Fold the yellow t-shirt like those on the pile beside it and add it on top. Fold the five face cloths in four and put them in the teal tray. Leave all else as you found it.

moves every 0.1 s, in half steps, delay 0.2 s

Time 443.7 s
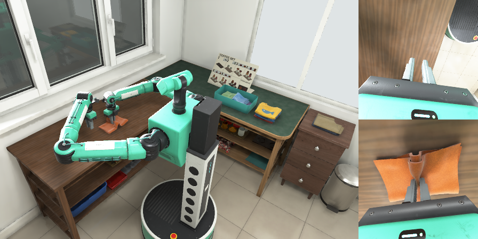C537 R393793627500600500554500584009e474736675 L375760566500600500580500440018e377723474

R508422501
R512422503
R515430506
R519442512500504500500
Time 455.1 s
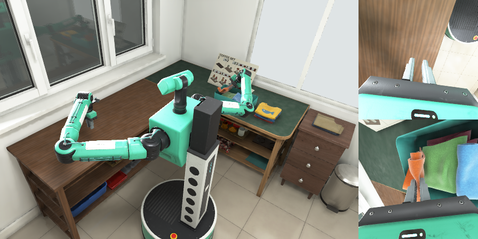C537 R622775737453582534567558453008e634756629 L375759567500600500580500440018e377723475

R525522480
R524522482
R522524483e499516487
R518524486e497516490
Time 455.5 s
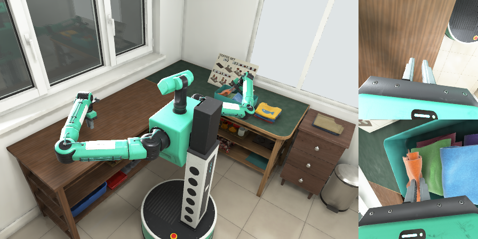C537 R627780734453582534566558453008e634758626 L375759566500600500580500440018e377723475

R513524488500500500500e498512493
R510518491e498508493
R507512492e500506496
Re499504497
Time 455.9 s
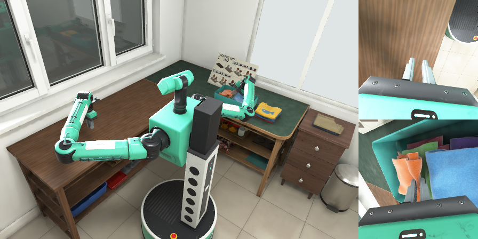C537 R630786731453582534566558453008e634761624 L375759567500600500580500440018e377723475

R501500496
R501498498
hold
hold
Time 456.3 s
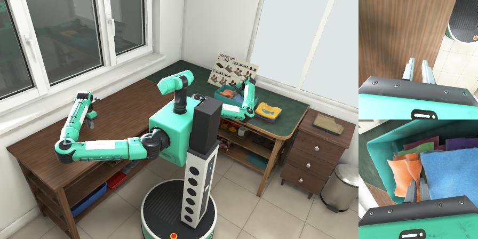C537 R631787731453582534566558453008e634762623 L375760567500600500580500440018e377723475

R501498498500500500509
R501498496500500500510
R503498497500500500505
R503496497500500500504
hold
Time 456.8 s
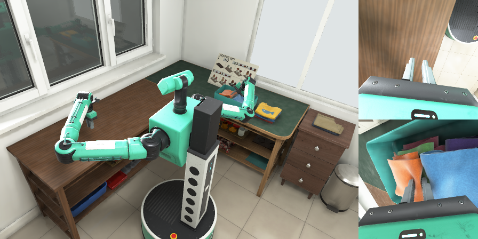C537 R631787731453582534566558453015e634762623 L375759567500600500580500440018e377723475

R505496493499500497508
R523484481493500491500
R537472472488500482500
R531462476486500480500
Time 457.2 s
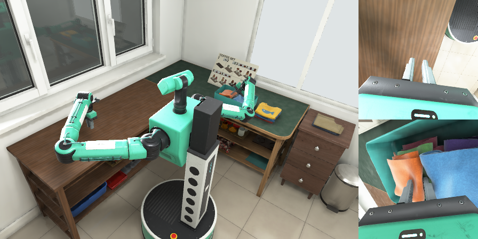C537 R633786729456584532568554451025e635759623 L375760567500600500580500440018e377723475

R514458486485500479500
R506452491485500479500e507450516
R502450490485500479500e505450515
R500448489485500479500e503446519
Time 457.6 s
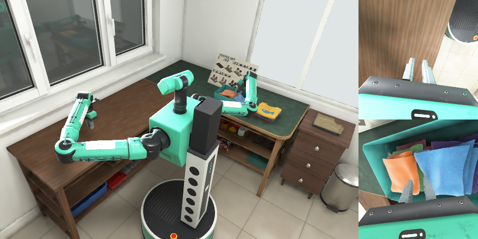C537 R637777726470593522575537446025e637748624 L375760566500600500580500440018e377723475

R498450488485500477503e502448518
R491452486485500477500
R483452483486500480503
R479454481486500482500e499440508 Le500500500
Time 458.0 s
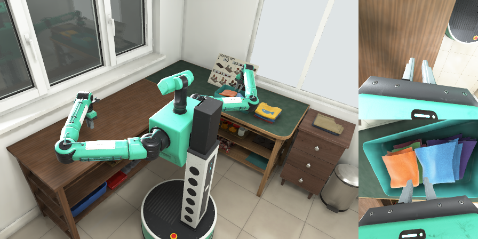C537 R636767723486598511580518443028e638736627 L375759567500600500580500440018e377723475

R477458482487500484500e498432506
R478468485490500487500e497446503
R485476490495500491500e497472507
R494488493
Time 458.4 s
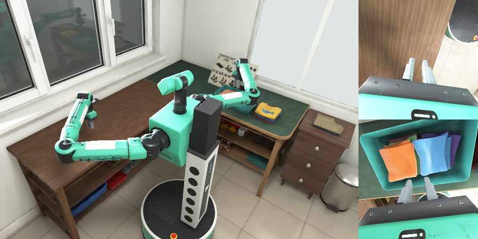C537 R631758720499600501581501442029e637724628 L375760566500600500580500440018e377723475

R500496496498500499500
hold
hold
R494494489500500500506 L499498497500500500507
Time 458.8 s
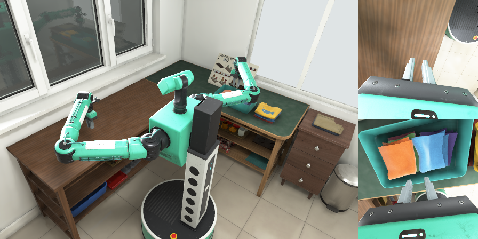C537 R631757719500600500581500442029e637723628 L375759567500600500580500440018e377723475

R488492480500500500517 L501498498500500500520
R480486469
R476482458502502501512 L501500496502500501513
R471480452
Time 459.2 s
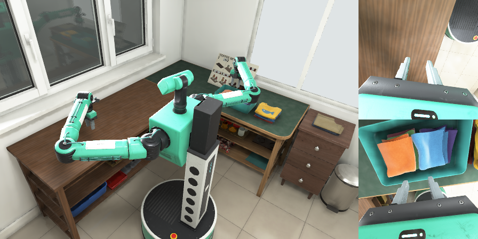C537 R627756715501600500581499441056e638722625 L375759567500600500580500440049e377723475

R468480449500502500513e508502464 L500498496500500500514
R468480451e507506466
R468480451499502502512e505504470 L500498500500500500514
R468480449499504502500e505498465
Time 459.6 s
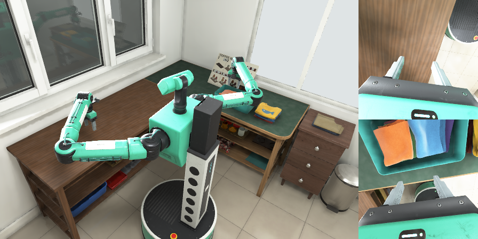C537 R620752705501600501580500440081e640722617 L375759566500600500580500440076e377723474

R468480449499504502513e505500465 L501498496500500500514
R467480448e504498469
R468482451500502500510e503498471 L501500498500500500512
R471482452e502506479
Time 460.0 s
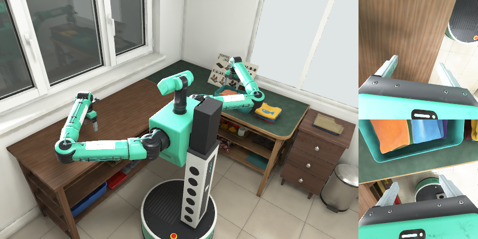C537 R614748695500600500579500439096e641722610 L375759566500600500580500440093e377723475

R474484457499502502504e503524488 L501500498500500500505
R480488469e502526494
R487492478e500518500
R494494487e501512503
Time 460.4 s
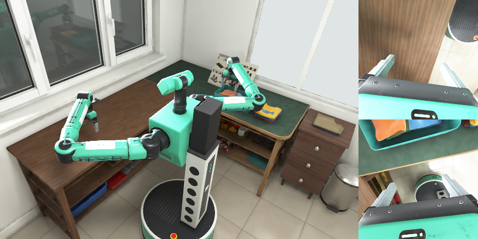C537 R608745686500600501578500437110e641726606 L375760566500600500580500440110e377723475

hold
hold
hold
hold
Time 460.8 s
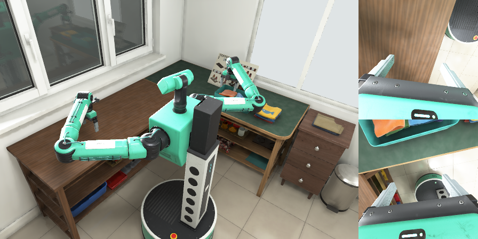C537 R607745685500600500578500437110e641727606 L375760566500600500580500440110e377723475

hold
L501498496
L500498496
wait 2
L501498498
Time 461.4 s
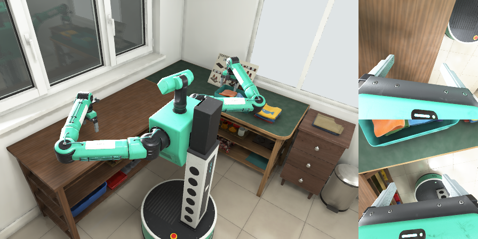C537 R607745685500600500578500437110e641727606 L375760566500600500580500440110e377723474

hold
hold
hold
hold
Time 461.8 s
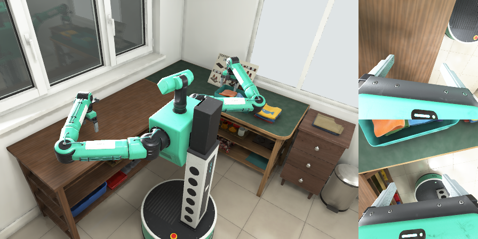C537 R607745685500600500578500437110e641727606 L375760566500600500580500440110e377723474

hold
hold
hold
hold
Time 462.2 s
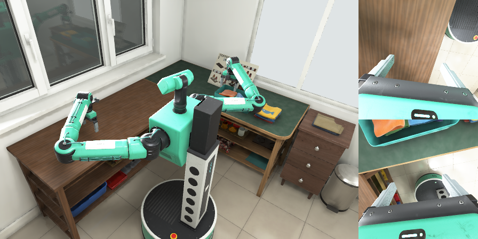C537 R607745685500600500578500437110e641727606 L375760566500600500580500440110e377723474

done
